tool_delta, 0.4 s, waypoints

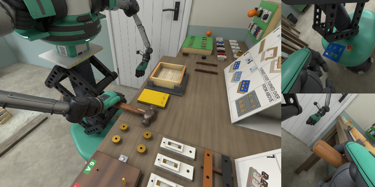R -127 428 438, 20 93 31, 40 -36 84, 51, tips 15 14 124, 21 80 126, 4 80 125, -13 80 121, -27 83 110. L -14 599 983, 1 100 0, 61 0 79, 5, tips 17 -32 106, 18 -61 107, 6 -44 74, -9 -40 66, -22 -38 59. Base. Camera 1185, -1 62 78, 100 2 0

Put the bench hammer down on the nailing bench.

R501493447526508494501t500499501i500500500m500500501r500500500l500500500 L500500500t500500500i500500500m500500500r500500500l500500500 B500500500
